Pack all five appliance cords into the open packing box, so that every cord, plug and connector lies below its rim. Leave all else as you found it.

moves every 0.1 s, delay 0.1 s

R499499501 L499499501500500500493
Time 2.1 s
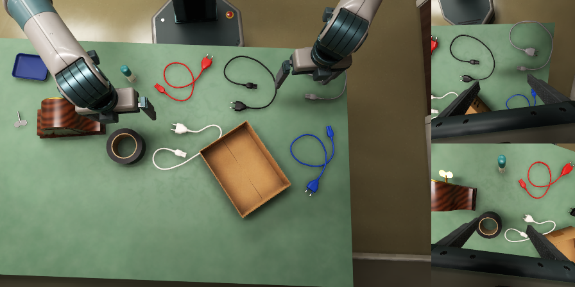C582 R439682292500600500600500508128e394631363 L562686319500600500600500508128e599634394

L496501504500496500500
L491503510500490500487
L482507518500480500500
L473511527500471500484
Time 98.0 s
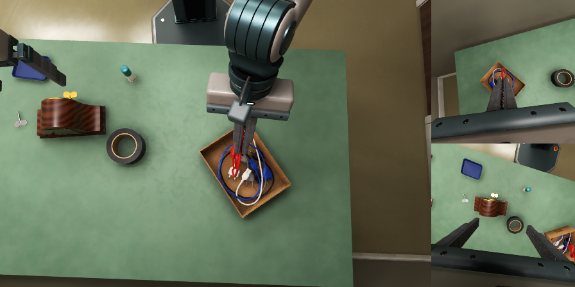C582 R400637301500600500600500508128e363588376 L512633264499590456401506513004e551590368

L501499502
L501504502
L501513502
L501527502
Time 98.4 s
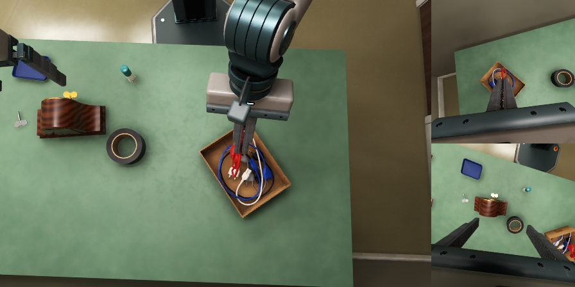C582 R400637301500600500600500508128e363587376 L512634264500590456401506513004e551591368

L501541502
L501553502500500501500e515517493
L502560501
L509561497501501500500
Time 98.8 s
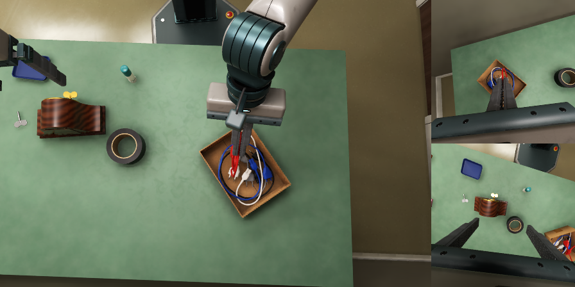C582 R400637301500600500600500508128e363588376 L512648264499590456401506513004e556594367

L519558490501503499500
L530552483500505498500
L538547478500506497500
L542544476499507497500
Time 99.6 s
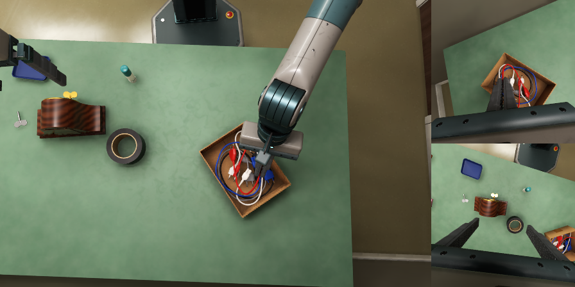C582 R400637301500600500600500508128e363588377 L532679251499590456404511526004e565615360

L530550485499510495500
L524550490499509495500
L518549494498509495500
L512549498498509495500
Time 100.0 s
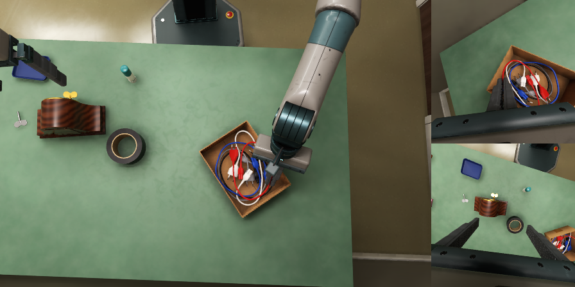C582 R400637301500600500600500508128e363588377 L540695246499590456408517535004e567626358

L507548501499510495500
L504543502499508496500
L502536500
L502525498500503499524
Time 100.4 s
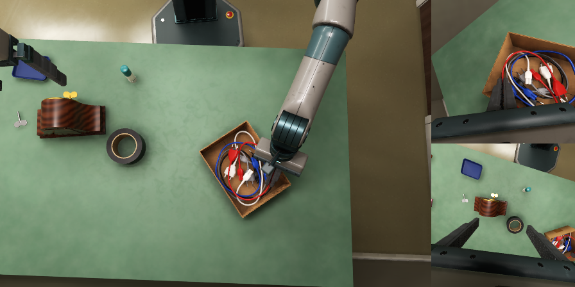C582 R400637301500600500600500508128e363588377 L542709246499589455412521543004e568633357

L503514497
L503505498
hold
hold
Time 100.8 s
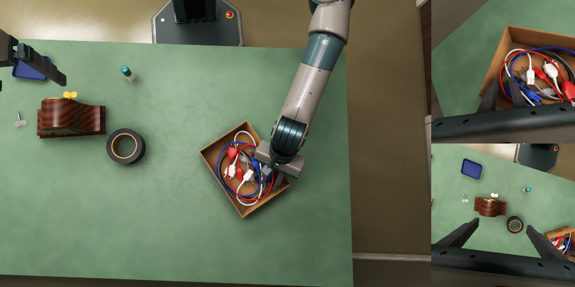C582 R400637301500600500600500508128e363588377 L542713245499589455413521544028e567637357

L501498501
hold
hold
hold
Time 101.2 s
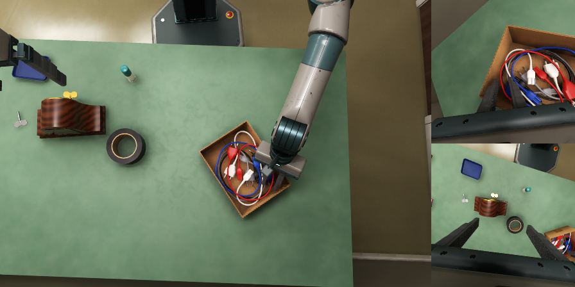C582 R400637301500600500600500508128e363588377 L543713245499589455413521544028e567637356

hold
hold
hold
hold
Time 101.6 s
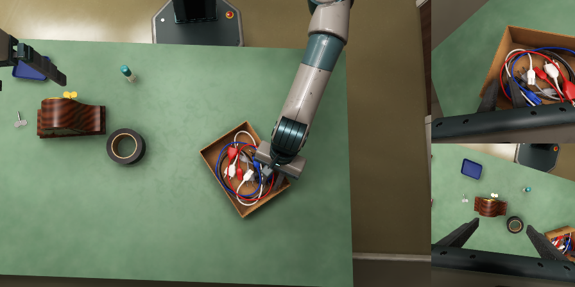C582 R400637301500600500600500508128e363588377 L543713245499589455413521544028e566637356

L500498503
hold
hold
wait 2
L500488502
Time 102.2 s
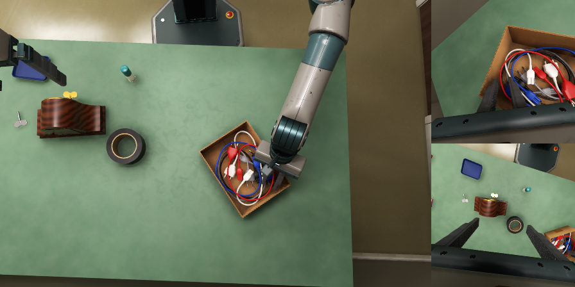C582 R400637301500600500600500508128e363588377 L543713245499589455413521544028e567636357

L500476502
L500458502e495478502
L498445503e493472502
L492437507500501499500
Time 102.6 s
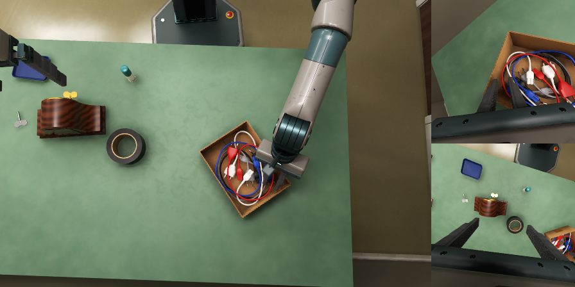C582 R400637301500600500600500508128e363588377 L542703245499589455413521544028e567630357

L485437511501504498516
L479448516504514493500
L475461518507524487521
L469471523510533483500
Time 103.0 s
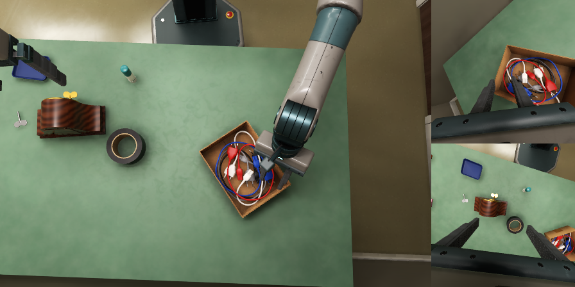C582 R400637301500600500600500508128e363588377 L537686248499590457419525554057e565620359

L463475526511537481514
L459476529512539480500
L457477531512539480514
L456476532512540480500
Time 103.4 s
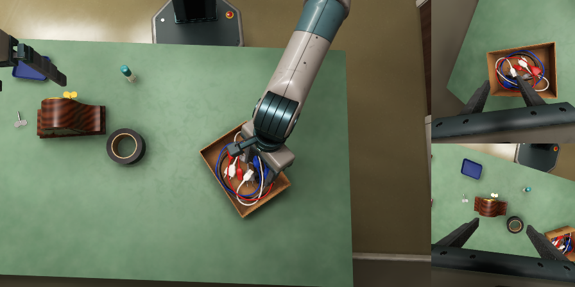C582 R400637301500600500600500508128e363588376 L525679256503595468453530583085e555616358

L456477532512540480514
L456477531512540480500
L457476531512539480514
L457476531512539480500
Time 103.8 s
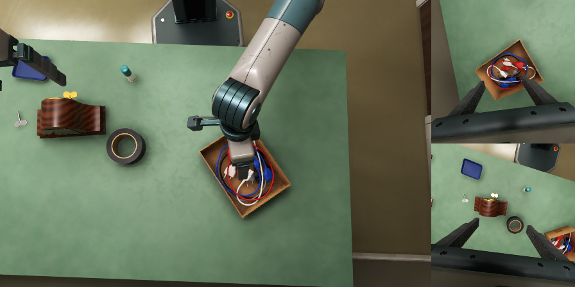C582 R400637301500600500600500508128e363587376 L511672265512596476498524597113e543611358

L458476530512539480511
L460477528511537481500
L464479526510533483504
L472484521508526486500
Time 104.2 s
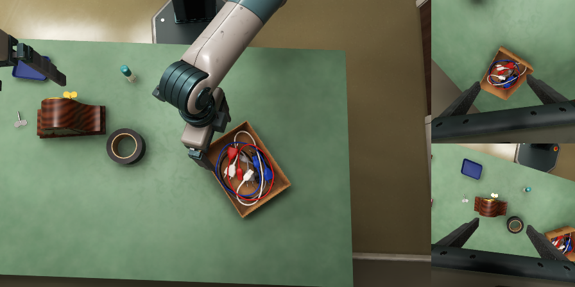C582 R399637301500600500600500508128e363587376 L499665274523595480540509591128e529607359

L481487515506518490500
L490492509504511494500
L496496505
hold
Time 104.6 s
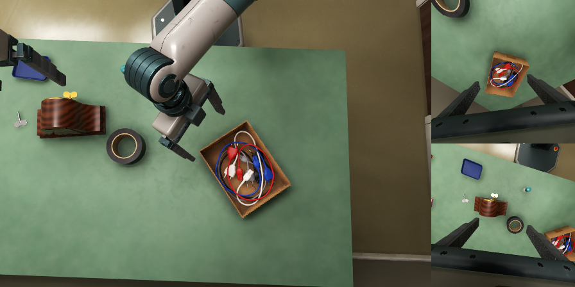C582 R400637301500600500600500508128e363587376 L493662277529594481555500583128e523606360

hold
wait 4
L502500502
hold
hold
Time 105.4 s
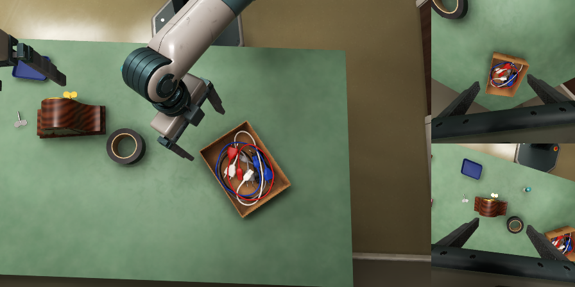C582 R400637301500600500600500508128e363587376 L493662277529594481555500583128e523606360

hold
hold
hold
hold
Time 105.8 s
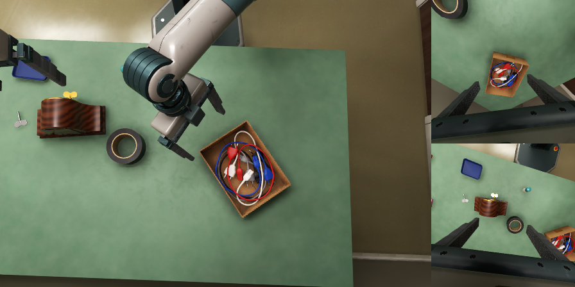C582 R400637301500600500600500508128e363587376 L494663277529594481555500583128e523606360

hold
hold
hold
hold
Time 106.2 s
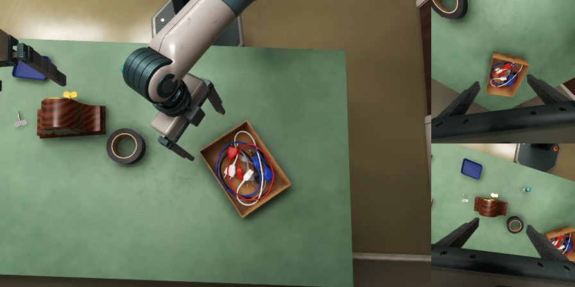C582 R400637301500600500600500508128e363587376 L494663277529594481555500583128e523606360

done
